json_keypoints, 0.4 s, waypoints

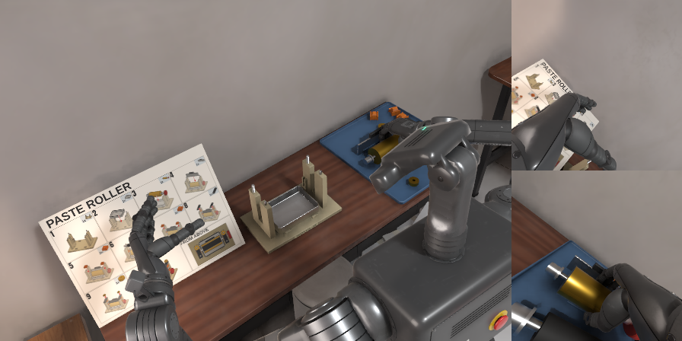R 507 -354 30, 31 1 -95, 95 5 31, 47, tips 15 14 124, 21 75 125, 4 76 125, -13 77 121, -27 77 109. L 354 365 361, 47 -88 6, -88 -47 -3, 96, tips 15 12 123, 21 -106 124, 4 -106 125, -13 -107 122, -28 -104 102. Base. Camera -253 456 1002, 66 -30 -69, -51 -85 -11
{"right": {"points": [469.8, -356.0, 144.2, 475.0, -356.0, 19.7, 538.5, -352.7, 40.3], "thumb": [15.1, 13.8, 124.2], "index": [20.5, 75.1, 125.3], "middle": [3.8, 76.4, 124.6], "ring": [-12.7, 77.2, 121.4], "little": [-27.4, 76.6, 109.2]}, "left": {"points": [297.8, 470.9, 353.4, 302.7, 337.8, 359.5, 405.0, 392.3, 362.8], "thumb": [15.0, 12.0, 123.1], "index": [21.1, -105.6, 124.2], "middle": [4.0, -106.2, 125.3], "ring": [-12.6, -106.9, 121.5], "little": [-28.2, -104.4, 102.2]}, "base": [0.0, 0.0, 0.000]}

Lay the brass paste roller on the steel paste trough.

{"right": {"points": [469.7, -354.5, 157.0, 482.5, -353.8, 34.9, 532.0, -351.5, 51.2], "thumb": [17.0, 48.2, 115.2], "index": [20.1, 54.8, 120.5], "middle": [3.9, 68.6, 122.8], "ring": [-11.7, 72.2, 120.4], "little": [-27.4, 73.6, 109.2]}, "left": {"points": [298.3, 470.5, 353.3, 303.2, 337.4, 359.4, 405.6, 391.9, 362.7]}, "base": [-0.2, 0.0, 0.000]}
